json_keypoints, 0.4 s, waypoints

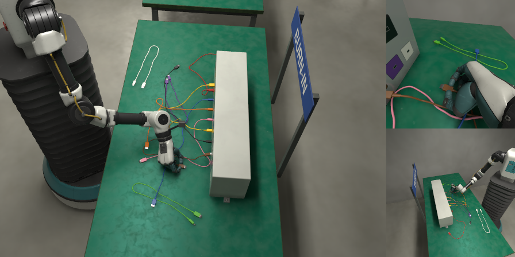R 311 -602 1, 39 -37 -84, -68 -74 0, 5, tips 18 31 108, 19 56 111, 7 45 62, -10 42 56, -22 42 50. Base. Camera -27 -1264 1344, 29 50 -82, 88 -47 3
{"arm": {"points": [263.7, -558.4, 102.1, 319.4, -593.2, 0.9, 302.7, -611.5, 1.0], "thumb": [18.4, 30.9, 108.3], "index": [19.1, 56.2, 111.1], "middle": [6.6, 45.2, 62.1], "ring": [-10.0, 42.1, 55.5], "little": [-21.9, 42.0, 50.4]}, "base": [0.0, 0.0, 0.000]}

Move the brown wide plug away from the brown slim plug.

{"arm": {"points": [263.5, -557.8, 97.7, 317.8, -594.9, -3.2, 304.2, -609.5, -3.1], "thumb": [19.0, 43.9, 99.3], "index": [22.2, 36.2, 97.1], "middle": [6.6, 45.0, 62.3], "ring": [-10.1, 43.1, 55.3], "little": [-21.2, 41.1, 51.0]}, "base": [0.2, 0.5, 0.000]}
